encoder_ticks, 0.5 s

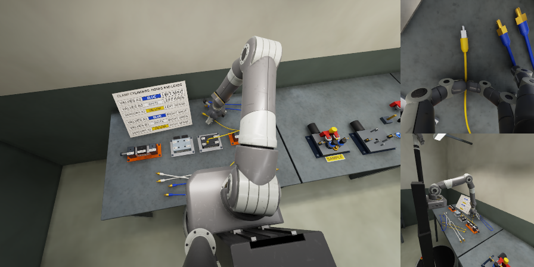R joints 15 65 13 100 -47 13 77, 617 -22 13, 15 5 -99, 67 -74 7, 0, tips 0 -14 158, 30 97 175, 0 6 161, -30 106 172. Torso joints 978. Base. Head -7 62. Camera 4 149 978, 47 -6 -88, -13 -99 0
2221,2785,2200,3181,1509,2193,2925,0,0,-14,158,30,97,175,0,6,161,-30,106,172,978,0,0,2048,1965,2753

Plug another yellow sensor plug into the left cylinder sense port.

2225,2786,2205,3180,1509,2196,2921,28,0,-26,158,30,125,157,0,24,160,-30,125,156,978,0,0,2048,1963,2753
